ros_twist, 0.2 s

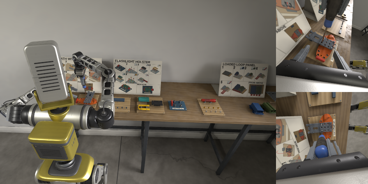R 498 34 182, 0 -1 -100, -99 -13 0, 29. L 477 104 87, 23 -79 -57, -96 -28 0, 80. Base. Camera -571 -389 916, 80 0 -60, 3 -100 4

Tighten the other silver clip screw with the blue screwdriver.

right_twist: {linear: {x: -0.002, y: 0.001, z: 0.000}, angular: {x: 0.00, y: -0.01, z: -0.64}}
right_gripper: {position: 0.020}
left_twist: {linear: {x: 0.000, y: 0.000, z: 0.000}, angular: {x: 0.00, y: 0.00, z: 0.00}}
left_gripper: {position: 0.080}
cmd_vel: {linear: {x: 0.000, y: 0.000}, angular: {z: 0.00}}
